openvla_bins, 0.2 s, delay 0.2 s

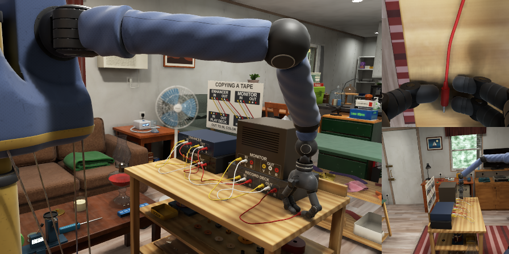R 413 331 1130, -3 98 18, -57 -16 81, 16, tips 0 -20 158, 15 19 160, -15 19 160. Base. Camera 1319, 3 -98 -18

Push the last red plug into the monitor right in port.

128 128 128 128 128 128 7 128 129 128 128 126 128 128 126 128 128 128 128
